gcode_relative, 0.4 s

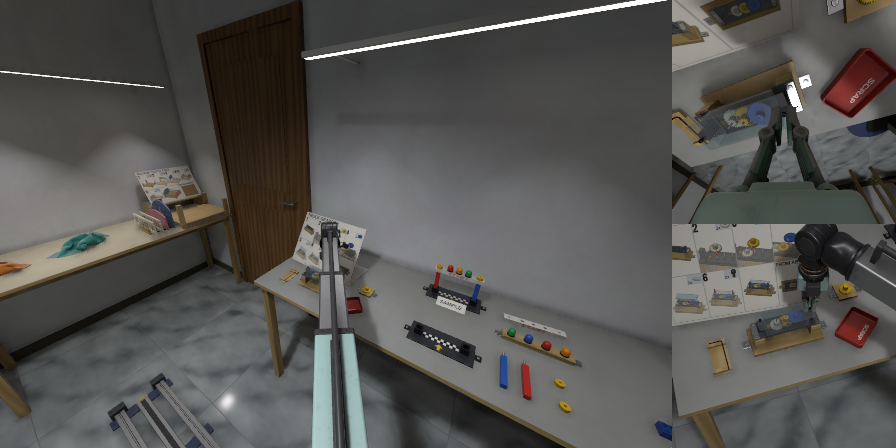R 530 -675 109, 0 0 -100, -95 32 0, 5. Camera 5 92 771, 49 -77 -40, -84 -54 0

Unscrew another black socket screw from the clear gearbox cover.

G91 G1 X0.0 Y0.0 Z0.0 A0.0 B0.0 C30.0 S0.0
